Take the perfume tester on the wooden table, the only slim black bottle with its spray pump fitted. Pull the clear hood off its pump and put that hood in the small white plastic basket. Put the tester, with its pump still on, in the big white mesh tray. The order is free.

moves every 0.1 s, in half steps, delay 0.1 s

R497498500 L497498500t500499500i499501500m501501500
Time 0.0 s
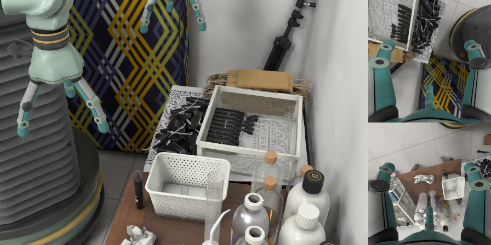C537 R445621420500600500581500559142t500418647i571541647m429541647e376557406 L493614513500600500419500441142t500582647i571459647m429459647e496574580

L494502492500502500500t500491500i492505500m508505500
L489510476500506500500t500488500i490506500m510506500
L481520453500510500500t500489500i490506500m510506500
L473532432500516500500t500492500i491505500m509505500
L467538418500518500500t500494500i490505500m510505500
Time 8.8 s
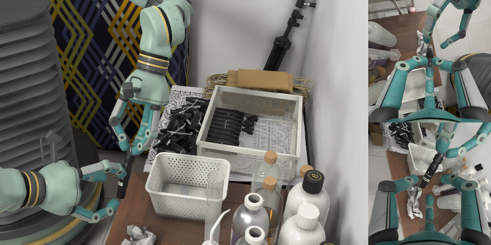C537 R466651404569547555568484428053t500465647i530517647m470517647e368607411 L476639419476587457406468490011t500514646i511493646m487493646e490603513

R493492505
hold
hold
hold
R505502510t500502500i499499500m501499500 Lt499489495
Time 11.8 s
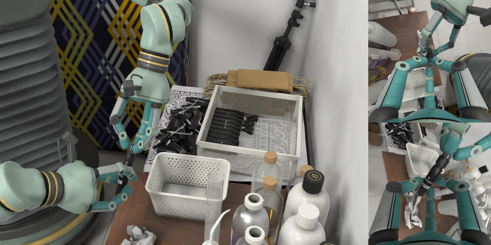C537 R471655408569547555568484428021t500475647i519511647m493506648e375607416 L476637419476587457406469490012t500513646i511493646m487493646e491602513

Rt500516494i484491492m515489489 L505470515
Ri489493494 L506462520
Ri492494495m512488490 L506458520
Rm511488491 L506464517
Rt500514494 L502476510
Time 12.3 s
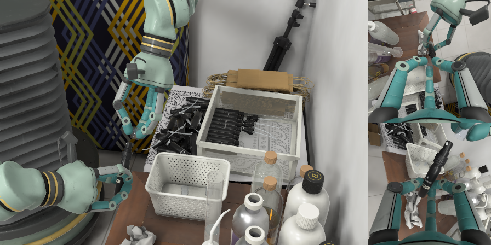C537 R471655408569547555568484428011t500478647i510506643m499506645e375607416 L478631423476587457406469490012t500513646i511493646m487493646e493599516

hold
hold
Lt499490494m519510488
Lt499490494
L500498503t499490495
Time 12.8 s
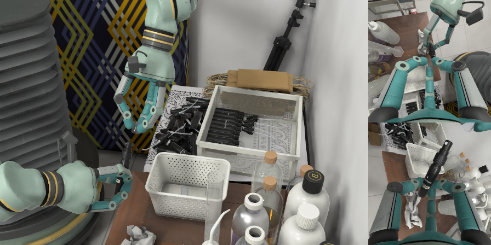C537 R471655408569547555568484428011t500478647i511506643m499506644e375607416 L478629423476587457406468490012t500513646i511493646m487493646e494597516

L509508505504498498500
L520524510511496494500
L539546517519494491500
L555562523526492486500e496496483
L568574527532488486500
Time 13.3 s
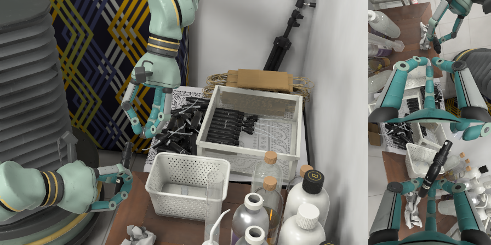C537 R471655408569547555568484428011t500478647i511506643m499506644e375607416 L483635426480591463405473485012t500514646i511493646m487493646e494597516

L571582530535488483500
L571584530536488482500
Rm509488492 L568582530536488482500
L559580524532488483500
L545576519526490486500
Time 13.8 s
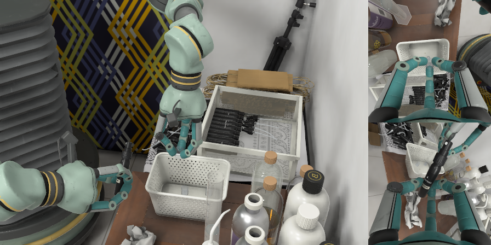C537 R471655408569547555568484428011t500478647i511506643m499506645e374608415 L500654433494599488405491471012t500514646i511493646m487493646e492595511

L525564512518494489500
L509550505512496492500t499490495
L499528501t499490495
Lt499490495
L497498500t499490495
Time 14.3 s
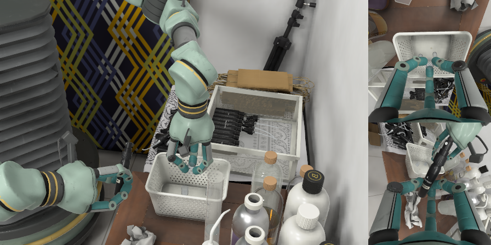C537 R471655408569547555568484428011t500478647i510506643m499506645e374608415 L505667435500600500406500467012t500514646i511493646m487493646e488598504

Lt499490495
Lt499490495i485506491
Lt499490495
Lt499490495
L497500500t499490495i485506492
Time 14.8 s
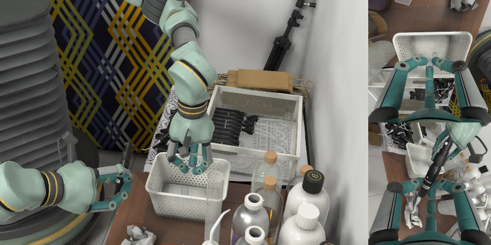C537 R471655408569547555568484428011t500478647i510506643m499506645e374608415 L505667435500600500406500467012t500514646i511493646m487493646e488598503

L499514501t499490495
L499530501t499490495
L499552501t499490495
L499566501t499490495
L499576501t499490495
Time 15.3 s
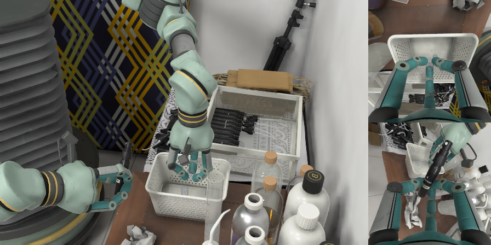C537 R471655408569547555568484428011t500478647i510506643m499506645e374608415 L505674435500600500406500467012t500514646i511493646m488493646e486600502

Rm508487492 L499576501t499490495
L499564501t499490495
L499550501t499490495
L497536500t499490495
L497528500t499490495m519510488
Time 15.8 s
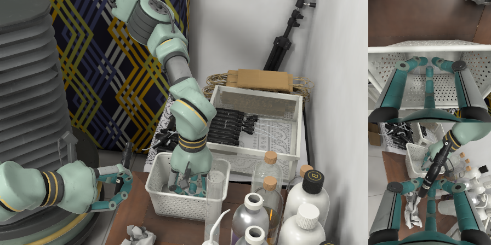C537 R471655408569547555568484428011t500478647i510506643m498506645e374608415 L505689435500600500406500467012t500514646i511493646m488493646e480608498

L497516500t499490495
Lt499490495i485505492
Lt499490495
Lt499490495
Lt499491495
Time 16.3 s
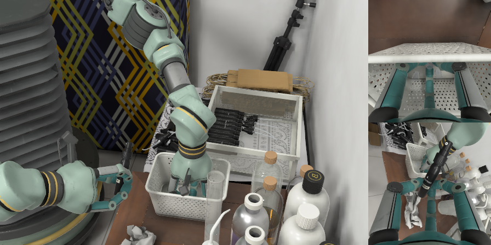C537 R471655408569547555568484428011t500478647i510506643m498506645e374608415 L505693435500600500406500467012t500514646i511493646m488493646e477609496

Lt499491495
Lt499491496
L497494503t499490496
L496494504t499490496
Lt499490495
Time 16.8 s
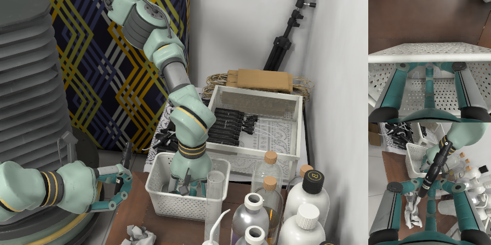C537 R471655408569547555568484428011t500478647i510506643m498506645e374608415 L505693435500600500406500467012t500514646i511493646m488493646e477609496

Lt499490495
Lt499490495
Lt499490495
Lt499490495
Lt499495498i492503497m510505495
Lt500501500i499500500m501500500
Lt500502500i501499500m499499500
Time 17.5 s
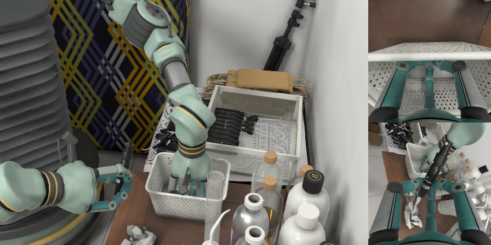C537 R471655408569547555568484428011t500478647i510506643m498506645e374608415 L505692435500600500406500467012t500514646i512493647m487492646e478610496

Lt500503500i502499500m498499500
Lt500503499i503498499m497499499
Lt500505500i505497499m496498499
Li505497500m496498500
hold
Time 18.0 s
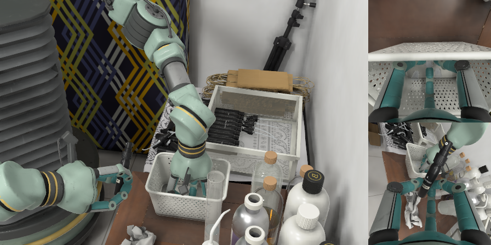C537 R471655408569547555568484428011t500478647i510506643m498506645e374608415 L505692435500600500406500467022t500519646i516491646m483490646e478610496

hold
Rm507486493 Lt500501500
L497488503e494502495
L497472503e503498503
L497452503
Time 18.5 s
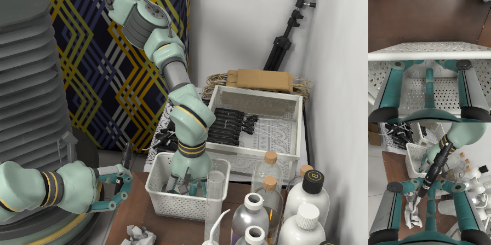C537 R471655408569547555568484428011t500478647i510506643m498506645e374608415 L505692435500600500406500467027t500521646i519489647m482489647e478610496

L497436503
L497416500
L497396500
L493378499499500501500t500508500i506496500m493496500
L480374498496502502500
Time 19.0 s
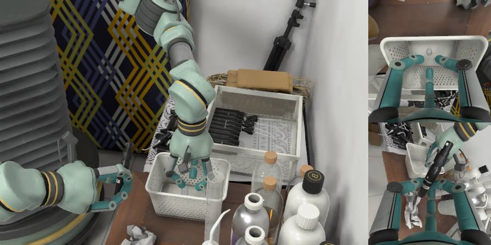C537 R471655408569547555568484428011t500478647i510506643m498506645e375607416 L505675435501600499406500467027t500522646i519489647m481489647e484604502

L463378493487504505500i506497500
L443388488476506505500t500502500e529478540
L430396485468508508500e523496546
L420402484464510510500
L418402479464510510500
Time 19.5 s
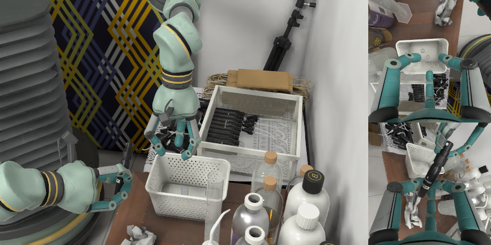C537 R471655409569547555568484428011t500478647i510506643m498506645e374608416 L494649432497599484404492471042t500529646i525486647m475485647e492595511

L416404479464510510500
L418416477465510509500
L424434473465510509500
L439464471472508507500
L462500473482506505500e483538495
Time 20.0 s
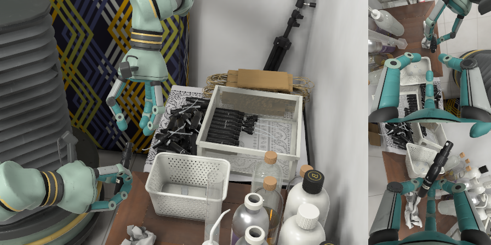C537 R471655408569547555568484428011t500478647i510506643m498506645e374608415 L476631426488590458404479483042t500529646i525486647m475485647e495596517

L484518479490502502500
L494518489
hold
hold
hold
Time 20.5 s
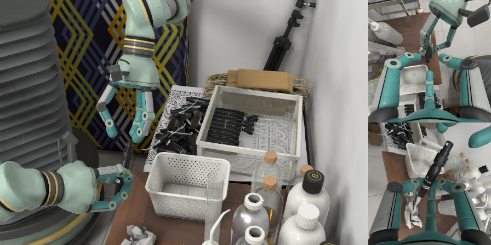C537 R471655408569547555568484428011t500478647i510506643m498506645e375607416 L473633422486587452404477486042t500529646i525486647m475485647e492602517

hold
hold
hold
L499498499
hold
hold
